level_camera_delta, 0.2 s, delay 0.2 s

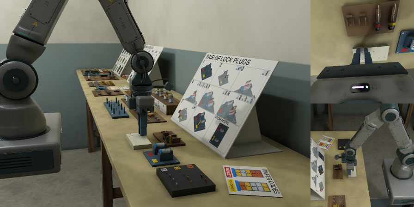R -40 302 954, 0 100 -1, 28 -1 -96, 12. Camera 331, 0 22 98, 100 0 0

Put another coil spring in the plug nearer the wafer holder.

R500502500502500501500
